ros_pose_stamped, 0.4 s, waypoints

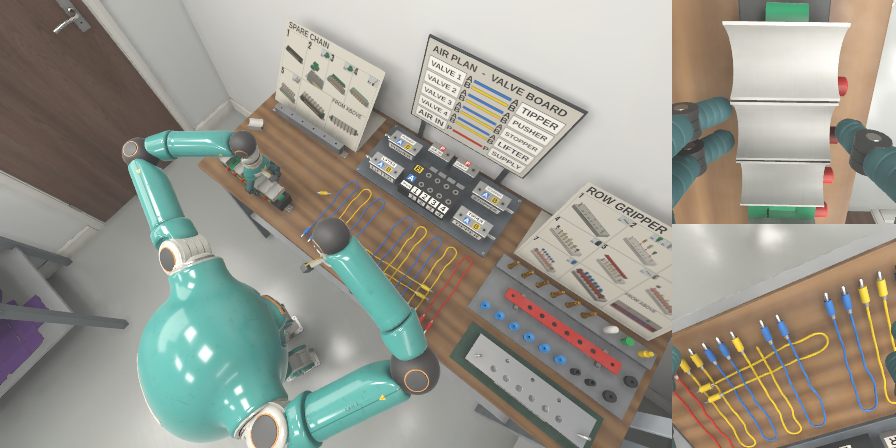R 372 11 1088, 0 0 -100, 0 100 0, 126, tips 0 -75 146, 12 74 147, -12 74 147. L 320 417 938, 1 0 -100, -95 -31 -1, 64, tips 0 41 146, 12 -40 146, -12 -40 146. Base. Camera 305 -184 1905, 14 34 -93, 86 -51 -6
right_pose: {position: {x: 0.3719, y: 0.0108, z: 1.0877}, orientation: {x: 0.001, y: 1.000, z: 0.000, w: 0.000}}
right_gripper: {position: 0.1261}
right_thumb: {thumb_x: 0.0000, thumb_y: -0.0749, thumb_z: 0.1456}
right_index: {index_x: 0.0115, index_y: 0.0736, index_z: 0.1467}
right_middle: {middle_x: -0.0115, middle_y: 0.0736, middle_z: 0.1467}
left_pose: {position: {x: 0.3205, y: 0.4173, z: 0.9382}, orientation: {x: -0.809, y: 0.588, z: -0.002, w: 0.003}}
left_gripper: {position: 0.0639}
left_thumb: {thumb_x: 0.0000, thumb_y: 0.0413, thumb_z: 0.1455}
left_index: {index_x: 0.0115, index_y: -0.0399, index_z: 0.1462}
left_middle: {middle_x: -0.0115, middle_y: -0.0395, middle_z: 0.1464}
base: {forward: 0.0000, left: 0.0000, turn_left: 0.000}

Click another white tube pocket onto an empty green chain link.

right_pose: {position: {x: 0.3719, y: 0.0108, z: 1.0876}, orientation: {x: 0.001, y: 1.000, z: 0.000, w: 0.000}}
left_pose: {position: {x: 0.3205, y: 0.4174, z: 0.9412}, orientation: {x: -0.811, y: 0.585, z: -0.005, w: -0.003}}
left_gripper: {position: 0.0672}
left_thumb: {thumb_x: 0.0000, thumb_y: 0.0429, thumb_z: 0.1455}
left_index: {index_x: 0.0115, index_y: -0.0407, index_z: 0.1462}
left_middle: {middle_x: -0.0115, middle_y: -0.0417, middle_z: 0.1463}
